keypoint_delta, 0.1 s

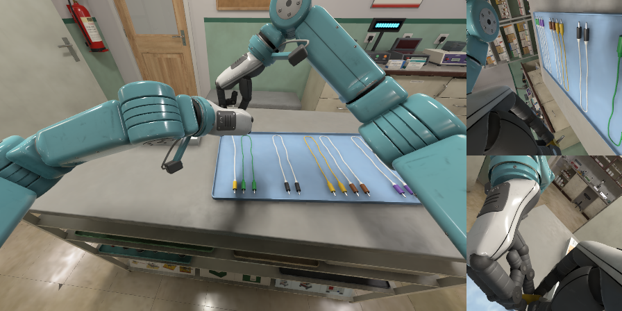R -1 198 362, 0 100 0, -100 0 0, 0, tips 15 35 124, 17 57 126, 7 44 67. L 1 212 345, 1 50 87, -100 1 0, 0, tips 16 -35 124, 16 -57 126, 6 -45 63. Base. Head 0 43. Camera 389, 0 68 73, 100 0 0

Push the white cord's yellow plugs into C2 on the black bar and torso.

R500500500t502514495i502484494m500500497 L500500500504500500495500500t501495498i501505498m500500500 B500500500 E501500
